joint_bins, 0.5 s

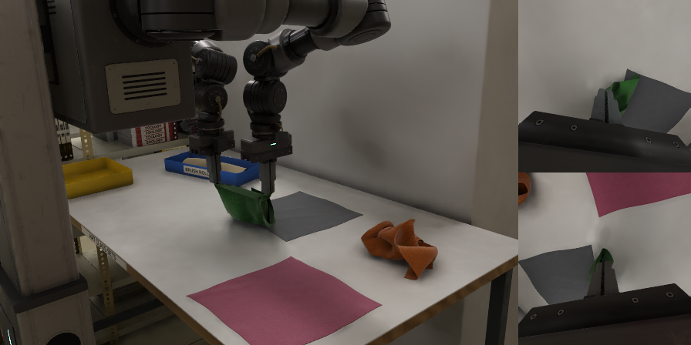R joints 88 1 -113 109 -68 -10 108, 392 -26 143, 0 1 -100, -100 3 0, 2. L joints 84 26 -115 122 -69 -19 98, 381 182 122, 0 -1 -100, 100 7 0, 2. Torso joints 859. Base. Camera -288 -893 514, 58 76 -29, 79 -61 -4

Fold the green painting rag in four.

158 130 136 145 128 153 143 0 168 130 128 149 128 160 138 0 128 128 128 128
